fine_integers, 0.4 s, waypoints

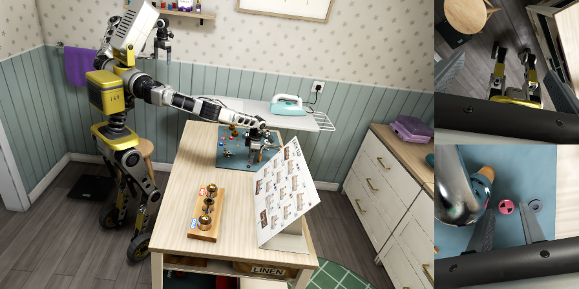R 394 -597 39, -1 0 -100, -74 -67 0, 34. L 378 143 358, 0 0 -100, 0 -100 0, 110. Base. Camera -656 -1219 852, 65 54 -53, 68 -72 11
39384,-59728,3851,28736,-12672,-89,3415,37823,14260,35783,31411,5,8,11000,0,0,0

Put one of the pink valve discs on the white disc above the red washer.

39323,-59721,2414,28713,-12812,36,3415,37823,14259,35784,31411,6,7,11000,-3,0,0
